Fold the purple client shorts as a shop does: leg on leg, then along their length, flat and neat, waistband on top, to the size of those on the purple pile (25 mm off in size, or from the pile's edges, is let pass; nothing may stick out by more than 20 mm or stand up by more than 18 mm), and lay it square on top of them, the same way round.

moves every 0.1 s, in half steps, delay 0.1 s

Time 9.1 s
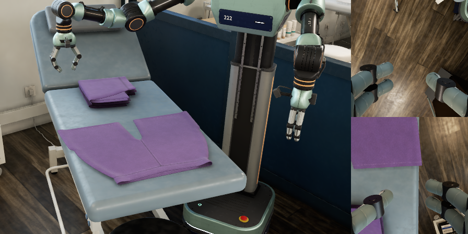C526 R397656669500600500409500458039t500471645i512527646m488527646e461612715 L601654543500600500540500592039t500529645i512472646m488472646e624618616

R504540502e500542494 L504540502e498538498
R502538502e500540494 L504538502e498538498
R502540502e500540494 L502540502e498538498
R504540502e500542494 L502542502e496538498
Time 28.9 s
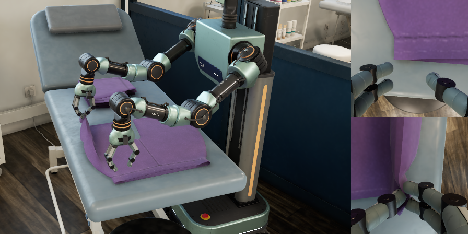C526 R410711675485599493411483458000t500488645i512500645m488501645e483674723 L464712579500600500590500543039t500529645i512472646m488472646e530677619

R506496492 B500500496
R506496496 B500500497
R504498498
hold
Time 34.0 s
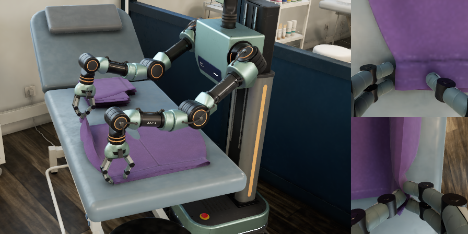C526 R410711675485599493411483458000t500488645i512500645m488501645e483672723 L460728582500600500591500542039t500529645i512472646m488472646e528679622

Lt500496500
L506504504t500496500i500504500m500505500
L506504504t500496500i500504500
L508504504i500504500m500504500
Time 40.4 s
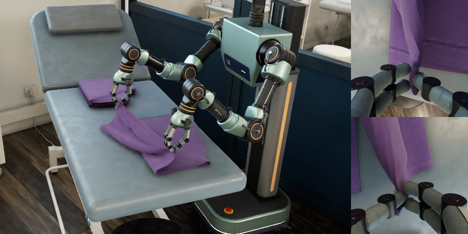C526 R450702693478597489412475459000t500488645i512500645m488500645e523679737 L512706605472595487586531540001t500512645i512493648m488494647e587699635

B478500500
hold
hold
hold
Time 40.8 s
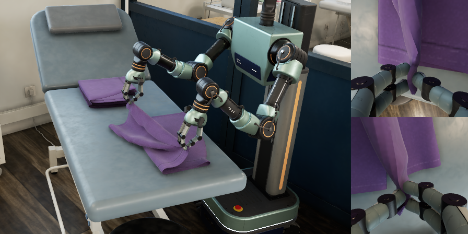C526 R460702697478597490412475459000t500488645i512500645m488501645e533679741 L522706609472595487586531540001t500512645i512493648m488494647e597699639

hold
hold
hold
hold
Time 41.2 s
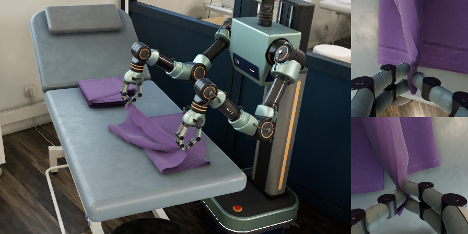C526 R458702696478597490412476459000t500488645i512500645m488501645e532679741 L521707609472595487586531540001t500512645i512493648m488494647e597699638

hold
hold
hold
hold
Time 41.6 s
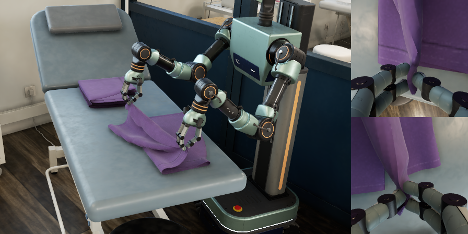C526 R459702697478597490412476459000t500488645i512500645m488501645e533679741 L521707609472595487586531540001t500512645i512493648m488494647e597699639

hold
R498498504 L498498504 B499501500
R496498508 L494498506 B498503500
R492498510 L492496510 B497504501
R490496512 L490496510 B497506501
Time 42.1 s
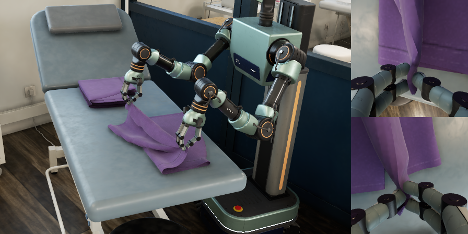C526 R458702697478597490412476459000t500488645i512500645m488501645e533679741 L520707609472595487586531540001t500512645i512493648m488494647e597699639

R486496514 L486498514 B496507502
R482498518 L480498516 B494509502
R480498520500502500500 L478498517500502500500 B493510502
R479496522 L476496519 B492512502
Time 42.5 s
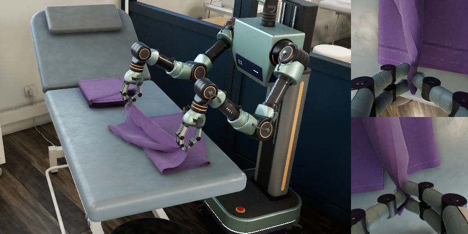C526 R458702697478597490412476459000t500488645i512500645m488501645e533679741 L521707609472595487586530541001t500512645i512493648m488494647e596699640

R477496523 L473496521 B492512502
R475498523 L472498519 B492513502
R471498525 L469498523 B491514502
R469498527500502502500 L467498525 B490515503
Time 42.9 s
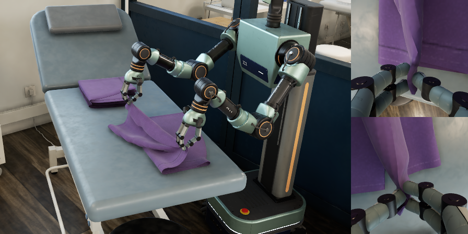C526 R458702697478597490412476459000t500488645i512500645m488501645e534677740 L520707609472595487586531540001t500512645i512493648m488494647e596698642

R473496525 L469498523500502500500 B490514503
R473496527 L469496523 B491514503
R471498527 L467496523 B491514502
R471500525 L467498523 B491514502
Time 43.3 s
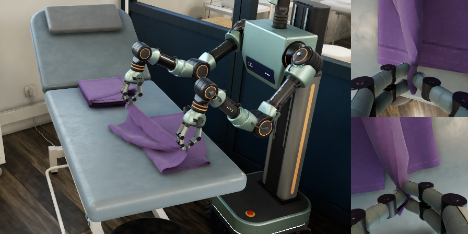C526 R458702697478597490412475459000t500488645i512500645m488501645e536675739 L521707609472595487586530540001t500512645i512493648m488494647e596697643

R473498523500502500500 L471498523500502502500 B491514502
R475496523 L473496521 B491513503
R477498523 L474496519 B492512502
R477496521 L476496519 B492511502
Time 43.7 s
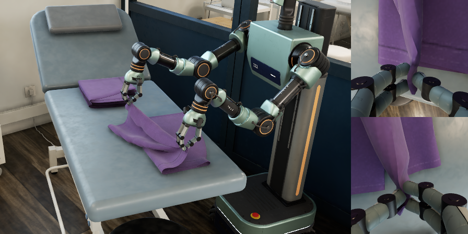C526 R459702696478597490412476459000t500488645i512500645m488501645e537672738 L521707609472595487586531540001t500512645i512493648m488494647e598695644

R480496518 L480498518 B494510502
R484498516 L482498514 B494508502
R488498514 L486498512 B495507501
R492498512 L488498510 B496506501
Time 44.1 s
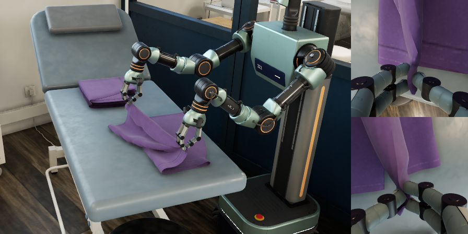C526 R458702696478597490412476459000t500488645i512500645m488501645e539669738 L521707609472595487586531541001t500512645i512493648m488494647e599693645

R494496510498502500500 L492496508500502500500 B498505501
L496498504
hold
hold
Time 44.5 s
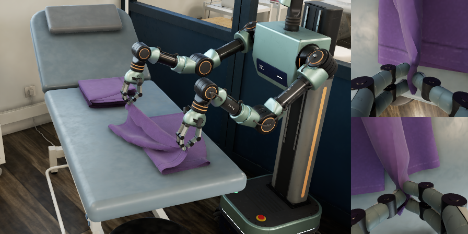C526 R458702696478597489412476459000t500488645i512500645m488501645e539668737 L521707609472595488586531540001t500512645i512493648m488494647e600692644

R502498504
hold
hold
hold
hold
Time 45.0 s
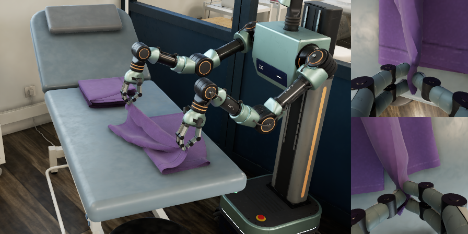C526 R458702696478597489412476459000t500488645i512500645m488501645e539668737 L521707609472595487586531540001t500512645i512493648m488494647e600692644

R524490511498500506500 L506498502498500504500
R544480521498500510500 L508498504496500506500
R559478527496500514500 L512498506496500508500
R561478530494500514500 L512496506496500510500
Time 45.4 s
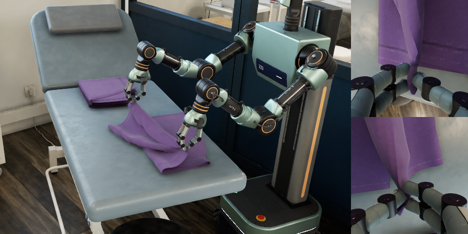C526 R463700699474596488413471460000t500488645i512500645m488501645e543676738 L521707609470594486585534540001t500512645i512493648m488494647e601693645

R561488532494500514500 L512500506496500510500
R559490529494500514500 L512502506496500510500
R557496527494500514500 L512502506494500510500
R557500527494500514500 L514504508494500512500
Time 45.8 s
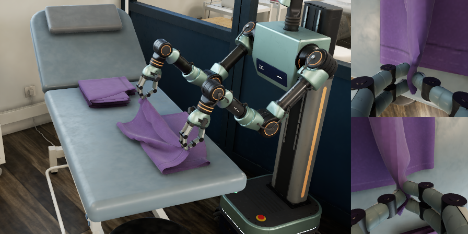C526 R475698705464592483417460461000t500488645i512500645m488501645e553690742 L523707610463591483583541539001t500511645i512493648m488494647e604697648

R557504529494500512500 L514504508494500512500
R555504529494500512500 L514506508496500512500
R551506525496500512500 L514506506496500512500
R549510525496500512500 L516510506496500512500
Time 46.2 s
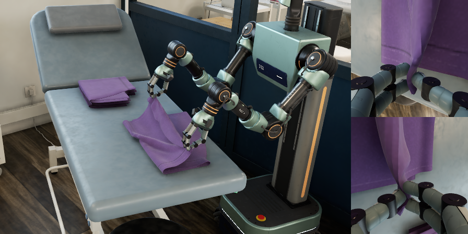C526 R486699710456587479421451463000t500488645i512500645m488501645e564701745 L525709612456587480579549537000t500511645i512493648m488494647e610702652

R549514523496500510500 L516510508494500512500
R547520525496500510500 L514510508494500510500
R545526523496500510500 L514510508496500510500
R542530521496500510500 L514512506496500510500
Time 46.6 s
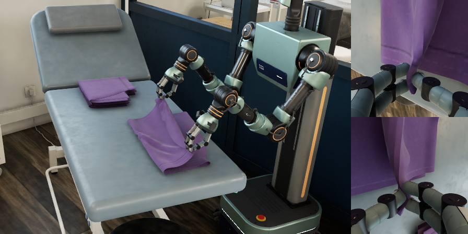C526 R496702715449583477425444465000t500488645i512500645m488501645e576709749 L528711613449583476575556535000t500511644i512493648m488494647e616707656

R538530517496500508500 L514514506496500510500
R536530517496500508500 L514514506496500508500
R532528515496500508500 L512514506496500508500
R530530515496500510500 L512514506496500508500
